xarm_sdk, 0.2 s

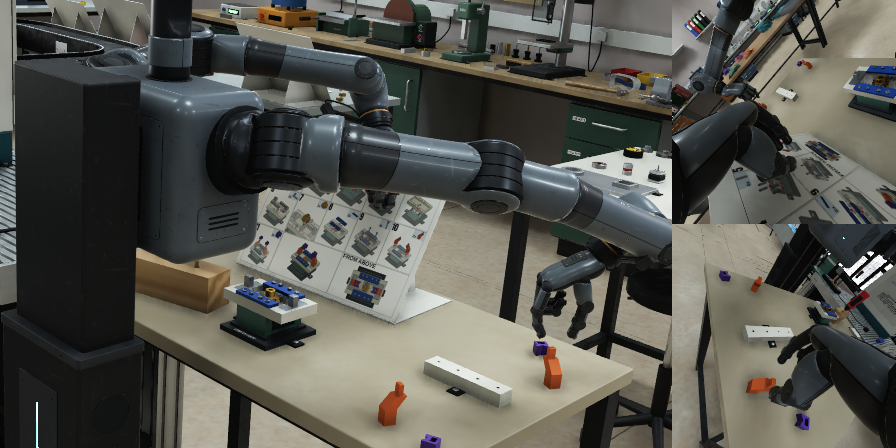R 530 -433 100, 0 1 -100, -70 71 1, 22, tips 17 20 124, 26 73 125, 6 44 75, -13 41 67. L 560 5 208, 0 0 -100, 34 94 0, 19, tips 17 -29 123, 25 -64 125, 6 -64 125, -13 -41 67. Base. Camera -892 -1221 734, 71 64 -29, 69 -72 8
right.set_servo_cartesian([530.4, -433.2, 99.9, 179.6, 0.2, -135.6])
right.set_gripper_position(195)
right.move_thumb(16.9, 19.7, 123.6)
right.move_index(25.9, 72.9, 124.6)
right.move_middle(5.6, 43.6, 74.7)
right.move_ring(-13.1, 40.5, 67.1)
left.set_servo_cartesian([560.1, 5.4, 208.2, -179.9, 0.0, 159.9])
left.set_gripper_position(164)
left.move_thumb(16.9, -29.2, 123.3)
left.move_index(25.1, -64.0, 124.7)
left.move_middle(5.6, -64.4, 124.9)
left.move_ring(-13.1, -40.5, 66.5)
base.move(0.0, 0.0, 0.0)

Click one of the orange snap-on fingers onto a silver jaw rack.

right.set_servo_cartesian([530.9, -433.7, 89.7, 179.6, 0.2, -135.3])
right.set_gripper_position(192)
right.move_thumb(17.0, 19.5, 123.6)
right.move_index(25.6, 73.0, 124.5)
right.move_middle(5.6, 43.6, 74.3)
right.move_ring(-13.1, 40.6, 67.2)
left.set_servo_cartesian([559.9, 5.4, 208.3, -179.9, 0.1, 159.9])
left.set_gripper_position(168)
left.move_thumb(17.0, -28.8, 123.1)
left.move_index(24.7, -64.6, 124.7)
left.move_middle(5.6, -64.3, 125.0)
left.move_ring(-13.3, -40.7, 66.6)
